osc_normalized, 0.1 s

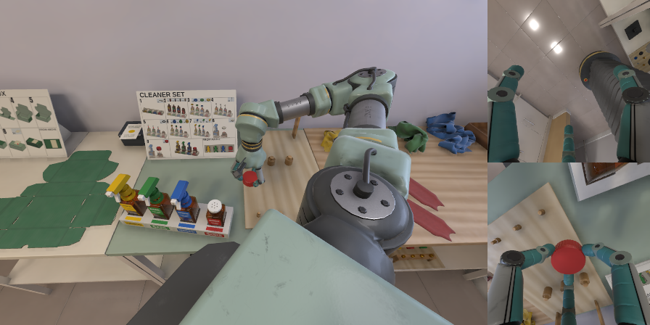R 309 -404 131, 1 0 -100, 95 -32 1, 49, tips 0 -33 146, 27 16 146, -29 17 146. L 304 429 349, -1 0 -100, 50 -87 0, 142, tips 0 82 147, 71 -41 147, -71 -41 147. Base. Head -52 47. Camera 72 -63 657, 41 -53 -74, -79 -61 0

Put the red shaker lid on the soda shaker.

[0.019, 0.138, 0.037, 0.004, 0.002, 0.156, 0.52, 0.000, 0.000, 0.000, 0.000, 0.000, 0.000, 0.000, 0.000, 0.000, 0.000, 0.000, 0.000, 0.000, 0.000, 0.000, -1.00, 0.000, 0.000, 0.000, 0.000, 0.000, 0.000, 0.000, 0.000, 0.000, 0.000, 0.000, 0.000, 0.000, 0.000]
